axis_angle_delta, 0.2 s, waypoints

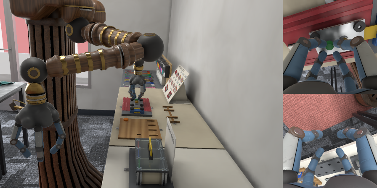R 49 -720 200, 0 0 -100, 94 34 0, 60, tips 0 -40 179, 40 0 179, 0 40 179, -40 0 179. L 403 320 82, 0 0 -100, 52 -86 0, 33, tips 0 27 178, 25 0 177, 0 -25 177, -25 0 178. Base. Camera 350 -1459 644, 5 96 -29, 100 -3 5

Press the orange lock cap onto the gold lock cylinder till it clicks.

right position: -0.1 -0.1 -0.1; rotation: -0.23 -0.93 -0.29 0.1; gripper: 6.1; thumb: 0.0 0.0 0.0; index: 0.0 0.0 0.1; middle: 0.0 0.0 0.1; ring: 0.0 0.0 0.1
left position: -0.1 0.0 0.5; rotation: -0.53 -0.80 0.28 0.1; gripper: 4.3; thumb: 0.0 0.4 0.1; index: 0.5 0.0 0.1; middle: 0.0 -0.7 0.1; ring: -0.6 0.0 0.1
base: 0.0 0.0 0.0
